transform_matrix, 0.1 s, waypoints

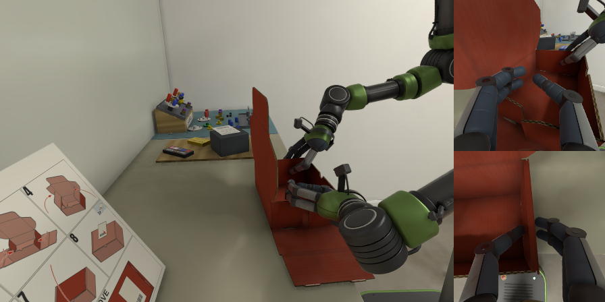R 472 -110 50, 65 4 -76, 8 -100 2, 16, tips 0 -15 144, 12 17 146, -12 18 145. L 491 69 83, 54 -84 -8, -83 -52 -18, 13, tips 0 14 145, 12 -14 146, -12 -17 146. Base. Camera 622 647 399, 4 -93 -35, -100 -2 -6
right matrix: 0.759 0.084 0.645 0.472 0.078 -0.996 0.037 -0.110 0.646 0.023 -0.763 0.050; gripper: 0.016; thumb: 0.000 -0.015 0.144; index: 0.012 0.017 0.146; middle: -0.012 0.018 0.145
left matrix: -0.107 -0.832 0.544 0.491 -0.164 -0.525 -0.835 0.069 0.981 -0.179 -0.081 0.083; gripper: 0.013; thumb: 0.000 0.014 0.145; index: 0.012 -0.014 0.146; middle: -0.012 -0.017 0.146
base: 0.000 0.000 0.000

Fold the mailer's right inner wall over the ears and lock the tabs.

right matrix: 0.763 0.063 0.644 0.472 0.050 -0.998 0.038 -0.112 0.645 0.003 -0.764 0.048; gripper: 0.000; thumb: 0.000 -0.008 0.142; index: 0.012 0.014 0.145; middle: -0.012 0.014 0.145
left matrix: -0.135 -0.828 0.544 0.490 -0.148 -0.526 -0.837 0.068 0.980 -0.193 -0.051 0.078; thumb: 0.000 0.015 0.144; index: 0.012 -0.013 0.146; middle: -0.012 -0.016 0.146
base: 0.000 0.001 0.000
